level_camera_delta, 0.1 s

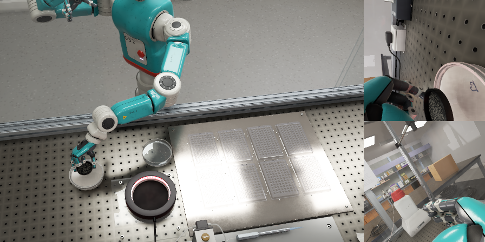R -243 655 927, 65 4 -76, -76 -5 -65, 63, tips 10 -8 81, 14 69 82, 3 70 83, -8 70 80, -19 69 68. L -238 981 624, 11 86 -49, 97 0 23, 28, tips 10 -4 82, 10 -56 83, 4 -29 45, -7 -27 40, -14 -27 36. Camera 1024, 3 77 64, 100 -5 0

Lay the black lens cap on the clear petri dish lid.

R500500500 L502501500500500500485t500491500i500508499m500500500r500500500l501500501
